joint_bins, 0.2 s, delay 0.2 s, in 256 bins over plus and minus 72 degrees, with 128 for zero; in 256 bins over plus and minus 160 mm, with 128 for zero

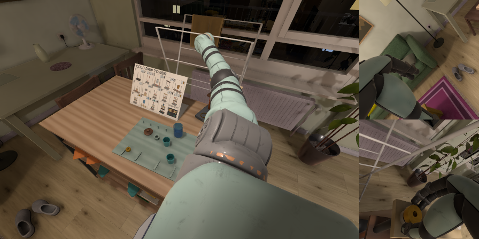R joints 18 74 21 38 53 -118 121, 194 -839 283, 0 0 -100, -73 -68 0, 30, tips 12 18 104, 20 61 105, 6 61 105. L joints 81 86 -47 106 118 -103 73, 462 317 527, 0 0 -100, -100 0 0, 81, tips 13 10 103, 18 -89 104, 3 -90 105. Torso joints 425. Base. Head -63 46. Camera 31 -73 699, 31 -62 -72, -89 -46 0

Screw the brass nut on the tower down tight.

104 126 142 145 135 152 89 98 128 128 128 128 128 128 128 128 128 128 128 128 128 128 128 128 255 128 128 128 128 128 128 128 128 128 128 128 128 128 128 128
